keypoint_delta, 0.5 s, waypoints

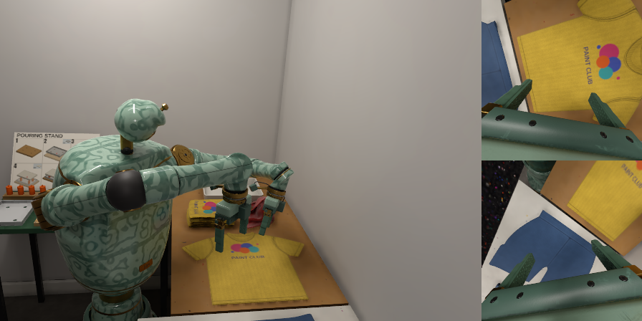R 14 571 934, 0 100 0, 53 0 85, 110. L 136 702 1233, -21 96 -20, 24 25 94, 110. Base. Camera 878, 2 34 94, 100 -7 0

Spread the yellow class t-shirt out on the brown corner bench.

R500500500 L517502468513494524519521517 B500500500
